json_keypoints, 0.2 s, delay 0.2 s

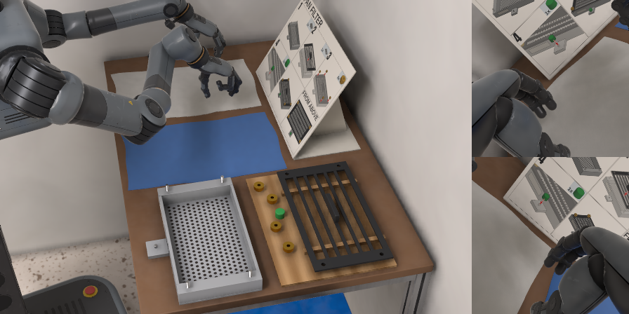R 617 104 75, -1 0 -100, 99 -16 -1, 50, tips 17 14 123, 27 80 125, 6 80 124, -13 40 67. L 659 295 74, -1 1 -100, -93 37 1, 50, tips 17 -13 124, 27 -80 125, 6 -80 125, -16 -80 121. Base. Camera -52 -1447 1307, 32 68 -66, 90 -43 -1
{"right": {"points": [617.9, 104.4, 194.6, 582.5, 109.5, 74.8, 651.4, 98.6, 74.3], "thumb": [17.1, 13.6, 123.4], "index": [26.5, 79.8, 124.6], "middle": [5.6, 80.0, 124.4], "ring": [-13.1, 40.4, 66.9]}, "left": {"points": [660.0, 294.0, 193.6, 626.1, 308.1, 74.1, 691.2, 282.2, 73.1], "thumb": [17.0, -13.2, 124.0], "index": [26.6, -80.0, 124.5], "middle": [5.6, -79.6, 124.6], "ring": [-15.6, -80.1, 121.1]}, "base": [0.0, 0.0, 0.000]}

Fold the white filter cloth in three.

{"right": {"points": [631.0, 140.1, 154.1, 595.8, 146.6, 34.3, 664.8, 135.7, 33.8], "index": [26.4, 79.5, 124.3], "middle": [5.6, 80.1, 124.2], "ring": [-13.1, 39.8, 66.3]}, "left": {"points": [675.0, 303.4, 155.4, 641.6, 317.9, 35.8, 707.0, 292.0, 35.1], "thumb": [17.1, -13.2, 124.0], "index": [26.5, -80.7, 124.6], "middle": [5.6, -79.5, 124.6], "ring": [-16.0, -79.9, 121.1]}}
